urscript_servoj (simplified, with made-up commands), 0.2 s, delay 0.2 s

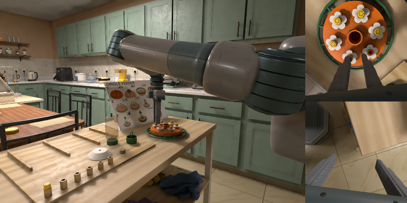R joints 106 60 -93 101 -71 89 -41, 585 -336 1008, 3 23 -97, 99 -11 0, 97. L joints 105 20 -111 83 -74 76 -50, 675 89 894, 0 0 -100, -95 32 0, 28. Torso joints 619. Base. Camera -90 626 1154, 82 -55 -17, -56 -83 0
right: servoj([1.8554, 1.0389, -1.6198, 1.7619, -1.2402, 1.5567, -0.7188])
right: rq_move(62)
left: servoj([1.8251, 0.3443, -1.9376, 1.4536, -1.2994, 1.3281, -0.8665])
left: rq_move(200)
set_torso([0.619])
set_base([0.000, 0.000, 0.0000])

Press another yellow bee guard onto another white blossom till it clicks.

right: servoj([1.8534, 1.0357, -1.6207, 1.7558, -1.2406, 1.5567, -0.7220])
left: servoj([1.8007, 0.3411, -1.9446, 1.4482, -1.3146, 1.3121, -0.8667])
set_base([0.000, 0.000, 0.0002])
